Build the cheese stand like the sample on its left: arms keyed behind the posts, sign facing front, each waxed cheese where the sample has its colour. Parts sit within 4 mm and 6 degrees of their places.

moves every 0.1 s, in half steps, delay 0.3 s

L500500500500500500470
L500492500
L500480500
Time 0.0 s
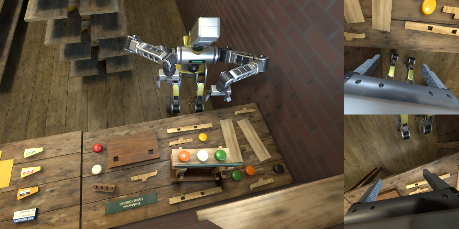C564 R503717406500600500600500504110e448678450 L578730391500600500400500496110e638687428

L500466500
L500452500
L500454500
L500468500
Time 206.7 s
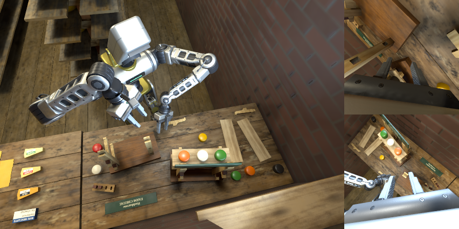C564 R477643314540590481457500409038e396635320 L496747344485584447562549561051e558667411

L565550564554456544500
L570544567555456538500
L573536567551456529500
L573528565542456521500e506518553
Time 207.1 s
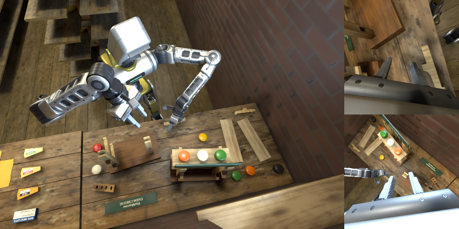C564 R477643314540590481457500409038e396635320 L509759355465589471522538590051e565678426

L566520558530462512500
L553512548519474505500e503516553
L533512533510486503500
L515516519
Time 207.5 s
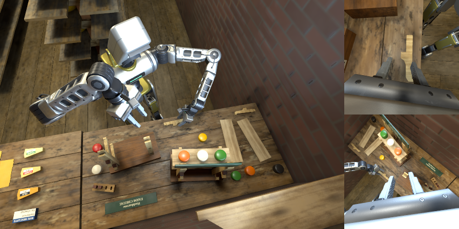C564 R477643314540590481457500410038e397636320 L525766369454588488486506599051e567683439

L504512505
L500504500
hold
hold
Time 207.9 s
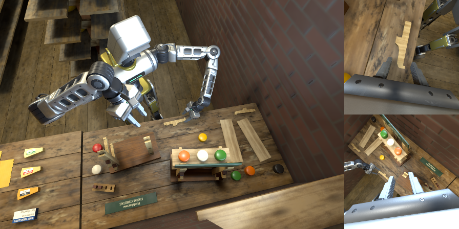C564 R477643314540590481457500410038e396635320 L531769375453588489476500597051e567686444

L495510497
L488524494
L482536494
L479540493
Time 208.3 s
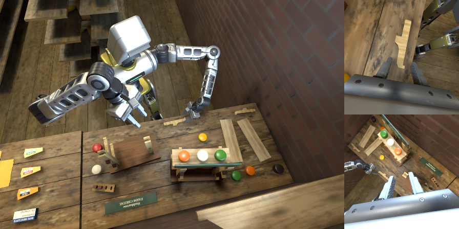C564 R477643314540590481457500410038e396635320 L531770375453588489477500597051e567686443

L483534495
L490522497
hold
hold
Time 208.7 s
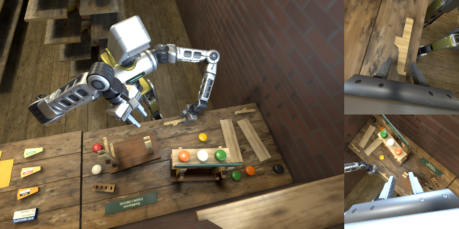C564 R477643314540590481457500410038e396635320 L527777374453588489477500597051e567690439

L500500500
hold
L500500500502498499460
L500500500502500499460
L500500500500500500460
L500500500500500500479
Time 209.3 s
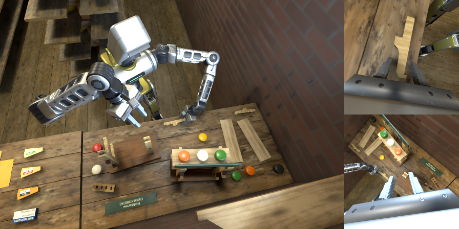C564 R477643314540590481457500410038e396635320 L526779374453588489477500597051e567691438

hold
hold
L500484500
L500468500502496499500e502480509
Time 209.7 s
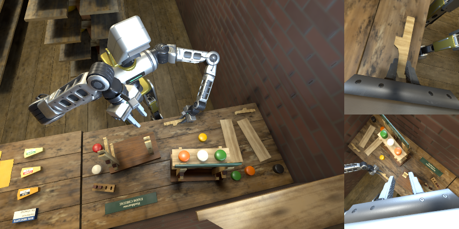C564 R477643314540590481457500410038e396635320 L526779374454588489476499597021e567691438

L494452499506482501500e503468513
L484444500511462507500
L469450489508440514500e501490540
L454464480504422522500
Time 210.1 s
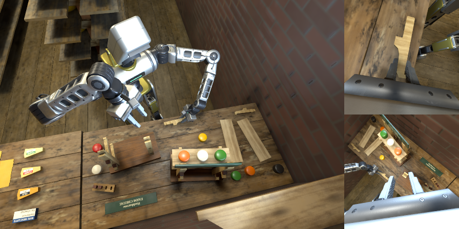C564 R477643314540590481457500410038e396635320 L526773374455588488471498596021e567687440

L438474472501418534500
L429478467500422543500
L421482468501432550500
L420484469502442554500e499532493
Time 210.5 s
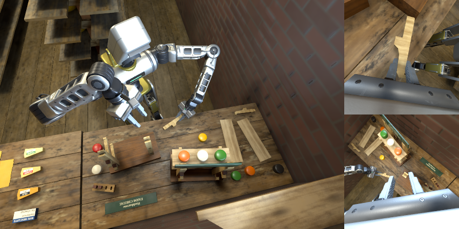C564 R477643314540590481457500409038e396635320 L517764370452582468429486569021e567686447

L422486472503452556500e499544493
L427486475503460556500e497548490
L430484479503464559500e494560492
L426482479505468568500e484574500
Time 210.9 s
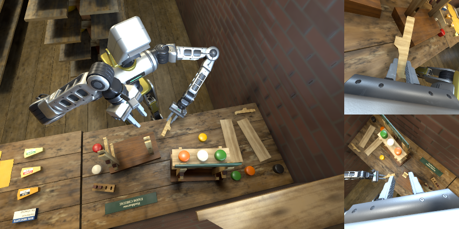C564 R477643314540590481457500410038e396635320 L500761363444562446417455534021e566692446

L421480480508470575500e481580489
L424480481510474578500e483560465
L426480484510482578500e484546447
L438486485511488573500e482544441
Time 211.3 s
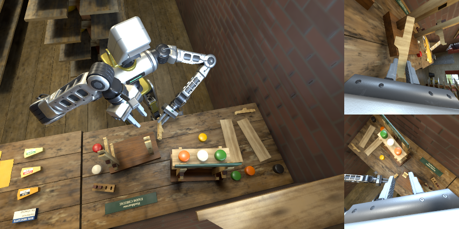C564 R477643314540590481457500410038e396635320 L484757359435535433443419513021e564707444

L448494482510492561500e477546444
L455512475506496541500
L460524468503498520500
L474522470
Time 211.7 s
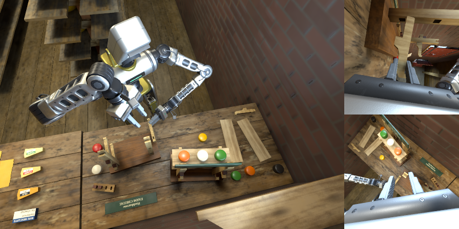C564 R477643314540590481457500410038e396635320 L469754355431503427494400501021e560717433

L488516479
L495508491502500499500
hold
hold
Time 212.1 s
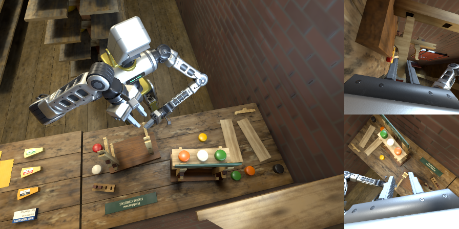C564 R477643314540590481457500410038e396635320 L465758350431500427500400500021e555724425

hold
L502500499
hold
L503498498
L504498492
L504500489
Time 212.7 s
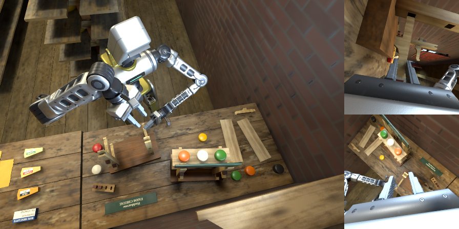C564 R477643314540590481457500410038e396635320 L464759349431501427499400500021e554724425

L503500490
L503500490
L504500489
L504500489
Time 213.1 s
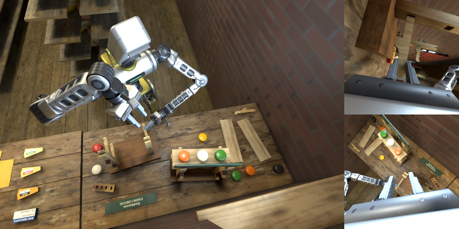C564 R477643314540590481457500410038e396635320 L465759348431501427499400500021e555723424

L504500489
L504500489
L503500490
L503500490
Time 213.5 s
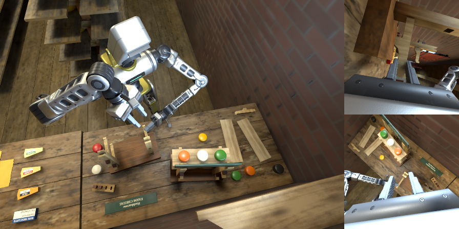C564 R477643314540590481457500410038e396635320 L466758346431501427499400500021e554723422

L504500489
L504500489
L503500490
L504500489
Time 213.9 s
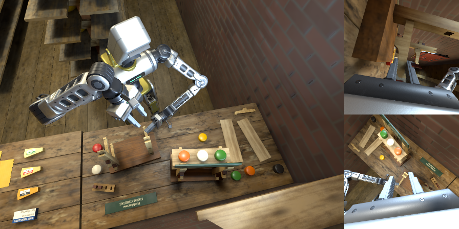C564 R477643314540590481457500410038e396635320 L467758343431501427499400500021e554722421

L505500491
L504500492
L503500490
L503500488
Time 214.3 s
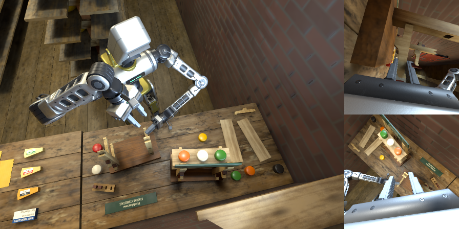C564 R477643314540590481457500410038e396635320 L467758341431501427499400500021e554722419

L503500488
L504500489
L504500489
L505500491
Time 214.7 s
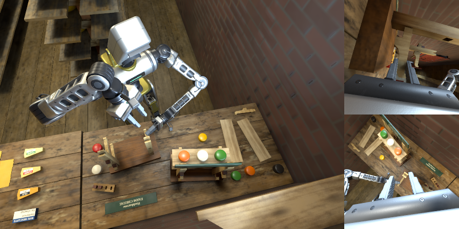C564 R477643314540590481457500410038e396635320 L468758339431501427499400500021e554721418

L505500491
L504500489
L503500488
L503500488
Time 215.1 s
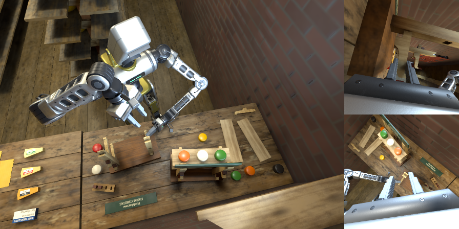C564 R477643314540590481457500410038e396635320 L469758337431501427499400500021e554720416

L503500490
L503500490
L504500492
L505500491
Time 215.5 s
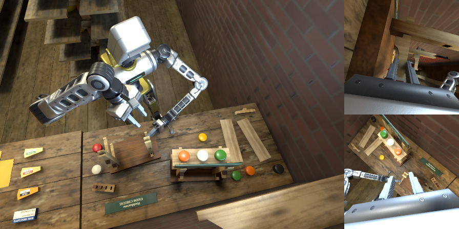C564 R477643314540590481457500410038e396635320 L470759334431501427499400500021e553720415

L504500489
L504500489e497492487
L504500489
L504500489
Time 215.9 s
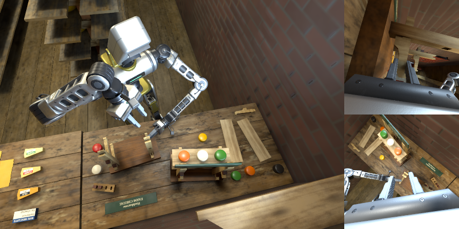C564 R477643314540590481457500410038e396635320 L470758332431501427499400500021e553719413

L500500500500500500500
L500500500
hold
hold
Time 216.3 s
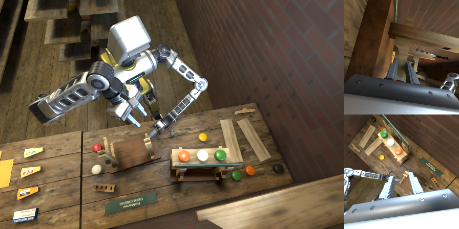C564 R477643314540590481457500410038e396635320 L470758332431501428500400499021e553718412

hold
hold
L500502500500498500518
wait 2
L502500499
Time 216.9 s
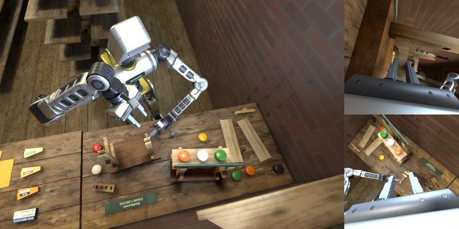C564 R477643314540590481457500410038e396635320 L470758332431501428500400499021e553718413

hold
hold
hold
hold
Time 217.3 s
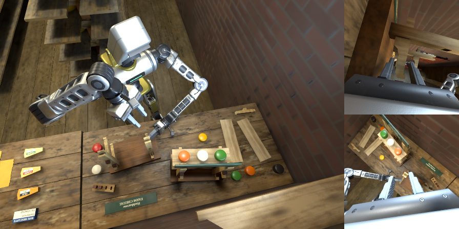C564 R477643314540590481457500410038e396635320 L471758332432501427500400499039e553719413

R494512492503500500486 L509500511
R488526481504498499500 L521498524
R479552466507496499500 L537496537
R469574453513494500500 L549492543502498499500
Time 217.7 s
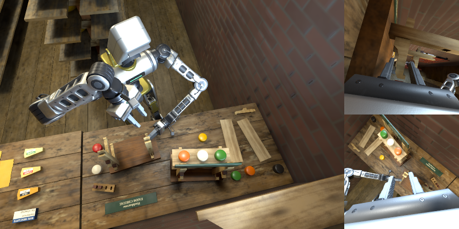C564 R476643314540590481457500410031e396636319 L471758333432501427500400499039e553718413

R458594446518492501500 L564488526506492495500
R454602445523494500500 L575484502514486489500
R450606445527504499500 L589480487518482478500e530444548
R449602448531514501500 L594476487521480471500e528442555
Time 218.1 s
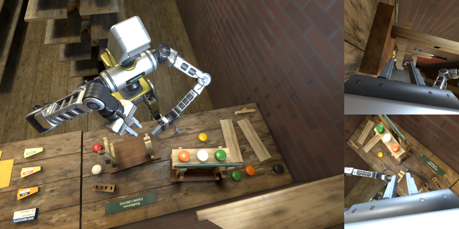C564 R470658305540591491461508408024e387647313 L482757340434504425498400497039e559713423

R456584460530518502500 L582474497519486472500e519454554
R465566469525518503500 L563474506517492476500e512466551
R469556473522518503500 L553474509517496479500e511458537
R464564470526522505500 L547464521518500481500e511446540
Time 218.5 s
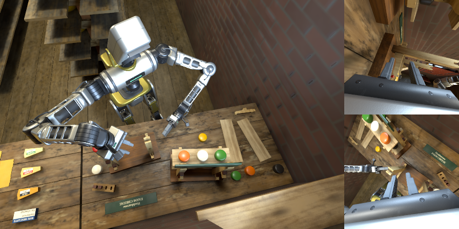C564 R460679295540591508455527415024e376661309 L500752338446525420481403482039e565702434

R454582460536528507500 L548444541522506480500e504458570
R446596456541536511500 L541432562522512483500e496472589
R440602456541540514500 L522436577518520491500e490480584
R438600457538542516500 L505454572516520500500
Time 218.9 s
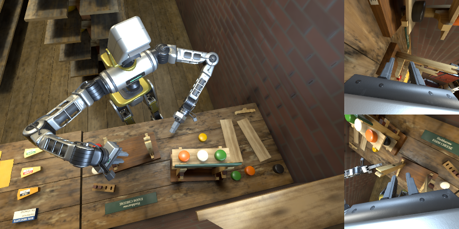C564 R452693288540589520441542431024e371669310 L511744343452544424467411469039e566693445

R436600456535542519500 L497484561515514509500
R434600458530544519500 L495508542510506510500
R434602458526544520500 L500520523505502506500
R431602457520544520500 L503520510
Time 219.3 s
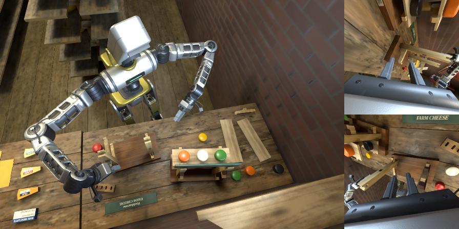C564 R438715278539586534420550466024e366677310 L514734358444553437461416463039e564690460

R430600459518542519500e499520498
R429598461516538518500e506516495
R430596463514534515500
R435588469510524510500
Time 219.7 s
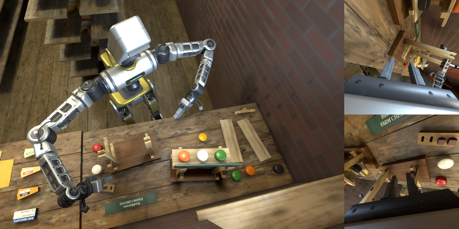C564 R424737270538585537408540502024e365682311 L514737361442553438463415461039e564691463

R443574476505512506500
R458556482
R474536490498502501500
R486520495
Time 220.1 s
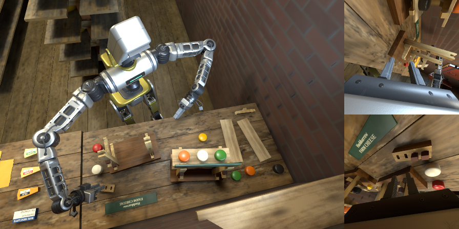C564 R410755263538585537408532522024e368687309 L514737361442553438463415461039e564691463

hold
R499502498
hold
hold
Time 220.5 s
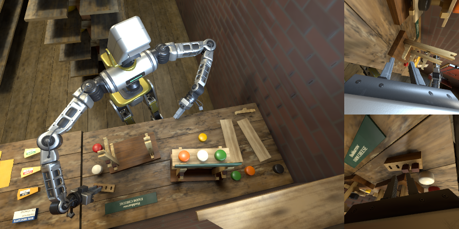C564 R406761262538585536408532523024e369689308 L514737361442553438463415461039e564691463

hold
R500504500
R502508499
R503510500500498500500
R501510502
R500510500
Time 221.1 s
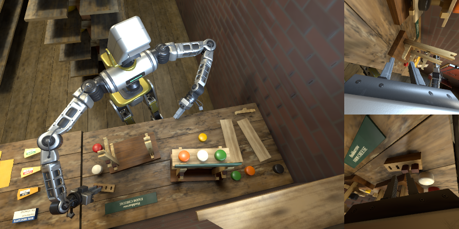C564 R406761262538585536408532523024e370690308 L514737361442553438463415461039e564691463

R500510500
R500510500
R498508501
R496504501
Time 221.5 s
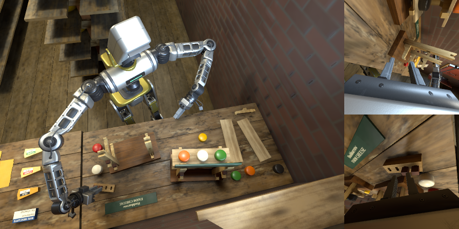C564 R406764262538585536408532522024e371691307 L514737361442553438463415461039e564691463

R494502499501500502500
R496502501501498504500
R498502501501496507500
R498502501502496509500
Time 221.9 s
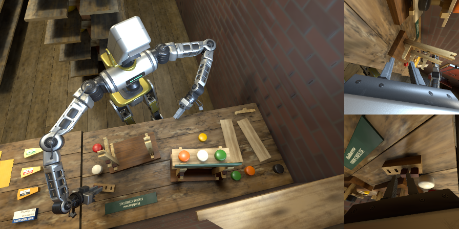C564 R406765262538585536408532522024e371691307 L514737361442553438463415461039e564691463

R500502500502496509500
R500504500501496507500
R500504500499496508500
R498502501500496510500
